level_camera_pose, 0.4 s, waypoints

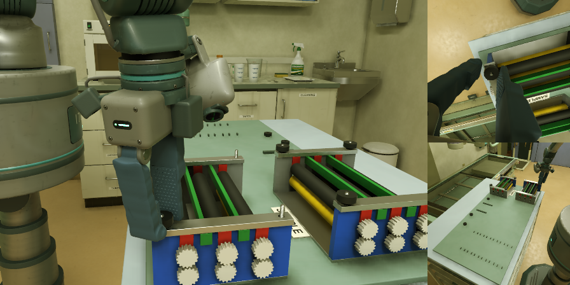R -52 185 348, 4 99 10, 35 -11 93, 31. Base. Camera 296, 0 28 96, 100 -1 0
R487546337504599510535489593031 B500500500

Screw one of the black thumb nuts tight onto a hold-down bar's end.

R487546337502600510513490599031
